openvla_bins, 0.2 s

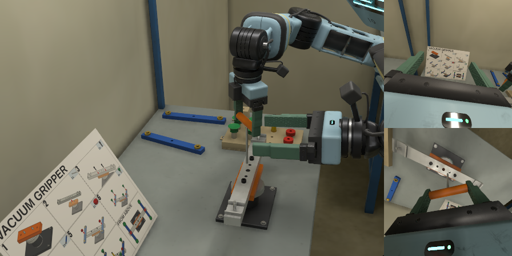R 138 -12 1141, 4 87 50, 37 45 -81, 83. L 126 10 773, -95 -3 31, 30 -39 87, 110. Base. Camera 825, -5 -87 -48

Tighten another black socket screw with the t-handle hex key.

129 124 133 124 58 85 169 128 128 128 128 128 128 255 128 128 128
